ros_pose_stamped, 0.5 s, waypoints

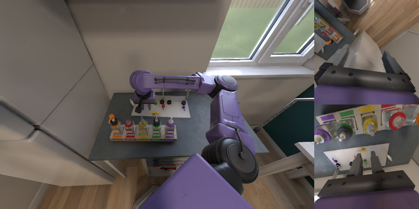R 462 -244 223, 19 -14 -97, 61 79 0, 25. L 379 251 534, 0 0 -100, 0 100 0, 94. Base. Head -38 46. Camera 113 -48 654, 55 -43 -72, -61 -79 0
right_pose: {position: {x: 0.4620, y: -0.2435, z: 0.2230}, orientation: {x: 0.320, y: 0.940, z: -0.037, w: 0.112}}
right_gripper: {position: 0.0255}
left_pose: {position: {x: 0.3791, y: 0.2508, z: 0.5336}, orientation: {x: 0.000, y: 1.000, z: 0.000, w: 0.001}}
left_gripper: {position: 0.0940}
base: {forward: 0.0000, left: 0.0000, turn_left: 0.000}
head: {pan: -0.661, tilt: 0.804}

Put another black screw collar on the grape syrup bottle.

right_pose: {position: {x: 0.5248, y: -0.4235, z: 0.1512}, orientation: {x: 0.286, y: 0.944, z: -0.047, w: 0.159}}
right_gripper: {position: 0.0555}
left_pose: {position: {x: 0.3794, y: 0.2496, z: 0.5335}, orientation: {x: 0.000, y: 1.000, z: 0.000, w: 0.000}}
